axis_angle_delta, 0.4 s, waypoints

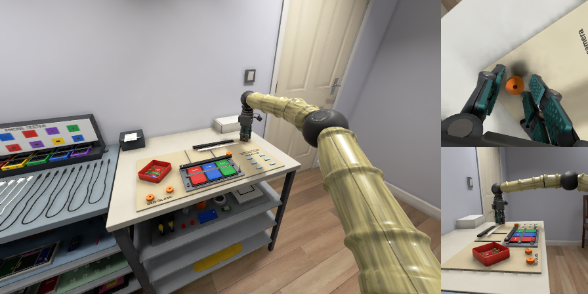R 1025 -203 34, 0 0 -100, -88 48 0, 40. Camera 141 -5 475, 87 -4 -50, -5 -100 0

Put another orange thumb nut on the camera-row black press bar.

position: 0.0 0.0 0.0; gripper: 2.0
